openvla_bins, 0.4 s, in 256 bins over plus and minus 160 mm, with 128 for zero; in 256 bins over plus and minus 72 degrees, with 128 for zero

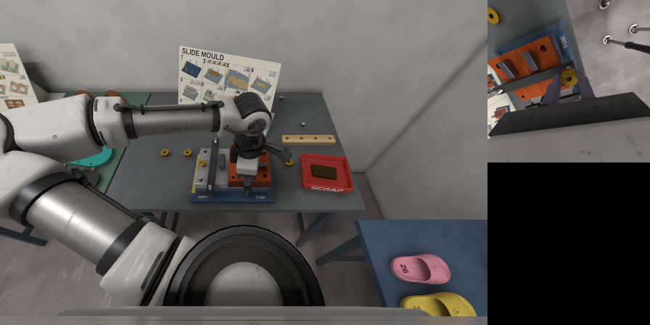R 12 38 555, 0 58 82, -11 81 -58, 31. Base. Head 0 54. Camera 609, 0 -58 -81

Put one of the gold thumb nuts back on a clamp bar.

128 137 141 128 128 128 0 128 128 128 128 128
